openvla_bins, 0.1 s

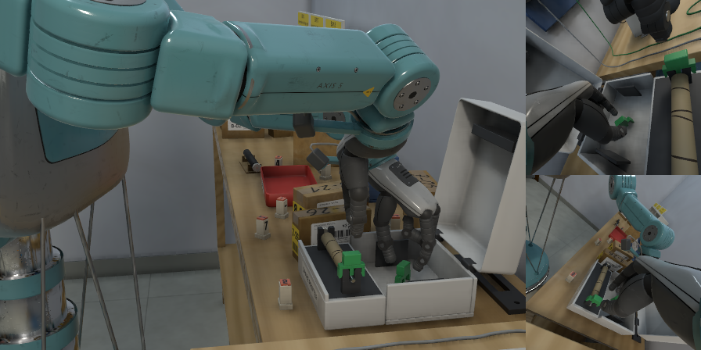R 111 54 731, 1 95 31, 1 -31 95, 12, tips 15 27 124, 16 66 125, 7 43 74. L 201 118 846, 1 96 29, -80 -17 57, 15, tips 15 -26 124, 15 -66 125, 7 -45 64. Base. Camera 422, -2 -95 -30

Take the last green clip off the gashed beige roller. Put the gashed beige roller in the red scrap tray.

128 130 129 128 120 126 33 128 128 128 128 128 128 128 128 128 127 116 124 128 125 127 47 128 128 128 128 128 128 128 128 129 128 128 128
